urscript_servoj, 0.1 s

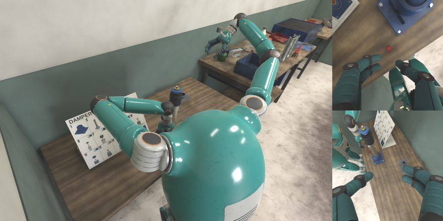R joints 113 86 -79 60 -39 103 -162, 494 -369 487, 5 64 -77, 100 -9 -1, 62, tips 0 -40 139, 12 39 140, -12 39 140. L joints 95 40 -86 129 -100 79 -8, 285 35 126, 0 0 -100, -47 -88 0, 32, tips 0 26 145, 12 -23 146, -12 -23 146. Torso joints 464. Base. Camera -279 370 921, 65 -38 -66, -47 -88 5
servoj([1.9790, 1.4949, -1.3753, 1.0405, -0.6720, 1.7996, -2.8206]) # right
rq_move(130) # right
set_thumb([0.000, -0.040, 0.139]) # right
set_index([0.012, 0.039, 0.140]) # right
set_middle([-0.012, 0.039, 0.140]) # right
servoj([1.6562, 0.6922, -1.5004, 2.2479, -1.7505, 1.3827, -0.1443]) # left
rq_move(190) # left
set_thumb([0.000, 0.026, 0.145]) # left
set_index([0.012, -0.023, 0.146]) # left
set_middle([-0.012, -0.023, 0.146]) # left
set_torso([0.464])
set_base([0.000, 0.000, 0.0000])

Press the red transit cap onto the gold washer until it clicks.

servoj([1.9770, 1.4944, -1.3757, 1.0397, -0.6711, 1.7993, -2.8220]) # right
servoj([1.6004, 0.6349, -1.5839, 2.2018, -1.8602, 1.3370, -0.1629]) # left
rq_move(186) # left
set_index([0.012, -0.025, 0.147]) # left
set_middle([-0.012, -0.025, 0.146]) # left
